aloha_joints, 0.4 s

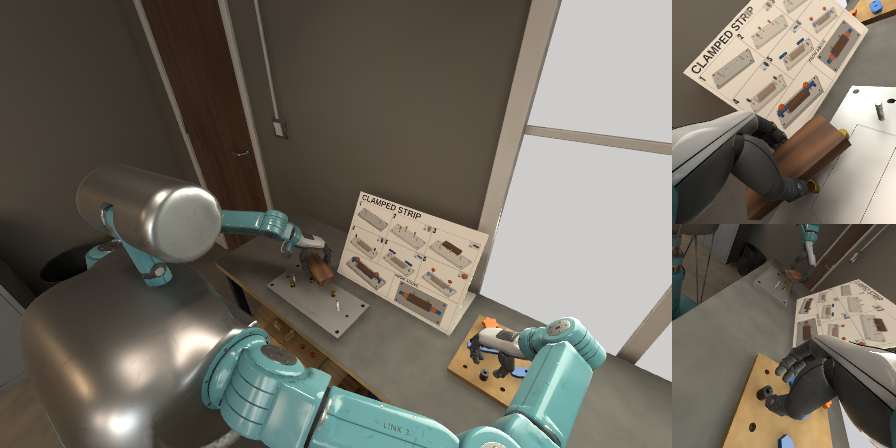R joints 52 69 -36 67 109 -85 -80, 473 -490 71, 0 0 -100, 37 93 0, 30, tips 15 24 124, 24 69 126, 6 70 126. L joints 81 32 -78 111 47 -74 53, 520 55 89, 0 0 -100, -90 44 0, 50, tips 16 -12 125, 24 -77 126, 7 -77 126. Torso joints 257. Base. Camera -19 -474 760, 64 52 -56, 58 -81 -7
[1.410, 0.556, -1.364, 1.931, 0.812, -1.285, 0.920, 0.53, 0.016, -0.012, 0.125, 0.024, -0.077, 0.126, 0.007, -0.077, 0.126, 0.910, 1.210, -0.621, 1.167, 1.906, -1.481, -1.396, 0.31, 0.015, 0.024, 0.124, 0.024, 0.069, 0.126, 0.006, 0.070, 0.126, 0.257, 0.000, 0.000, 0.000]

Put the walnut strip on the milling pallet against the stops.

[1.351, 0.408, -1.415, 2.067, 0.607, -1.629, 1.375, 0.37, 0.017, -0.033, 0.121, 0.023, -0.066, 0.124, 0.006, -0.066, 0.123, 0.909, 1.210, -0.621, 1.167, 1.906, -1.481, -1.396, 0.31, 0.015, 0.024, 0.124, 0.024, 0.069, 0.125, 0.006, 0.070, 0.126, 0.257, 0.000, 0.000, 0.000]
